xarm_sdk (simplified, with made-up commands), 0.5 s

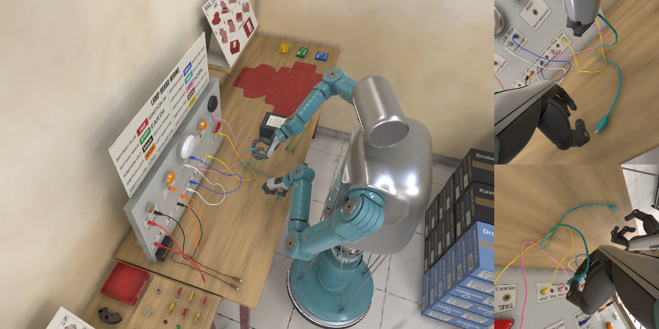R 521 -138 159, 97 15 -18, -24 67 -71, 0, tips 17 35 106, 19 56 108, 7 45 63. L 369 -13 48, 0 0 -100, -99 -10 0, 12, tips 17 -28 106, 17 -67 107, 6 -43 74. Base. Camera 200 877 1329, 20 -61 -77, -95 -32 0
right.set_servo_cartesian([520.6, -138.5, 159.0, -104.4, 43.1, -91.2])
right.set_gripper_position(4)
right.move_thumb(17.5, 35.0, 105.8)
right.move_index(18.5, 56.0, 108.2)
right.move_middle(6.8, 45.0, 63.0)
left.set_servo_cartesian([368.5, -12.7, 47.7, -180.0, 0.2, -84.2])
left.set_gripper_position(106)
left.move_thumb(17.1, -27.9, 106.3)
left.move_index(17.3, -66.6, 107.5)
left.move_middle(5.9, -43.2, 73.8)
base.move(0.0, 0.0, 0.0)

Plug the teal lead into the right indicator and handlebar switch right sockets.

right.set_servo_cartesian([520.6, -138.3, 159.0, -104.4, 43.1, -91.2])
right.set_gripper_position(0)
right.move_thumb(19.7, 52.8, 94.8)
right.move_index(22.8, 37.5, 94.9)
right.move_middle(6.8, 45.0, 62.9)
left.set_servo_cartesian([356.9, -20.6, 22.8, -180.0, 0.2, -75.8])
left.set_gripper_position(104)
left.move_thumb(17.1, -27.2, 106.1)
left.move_index(17.0, -66.4, 107.5)
left.move_middle(5.9, -43.0, 73.5)
base.move(0.3, 0.0, 0.0)
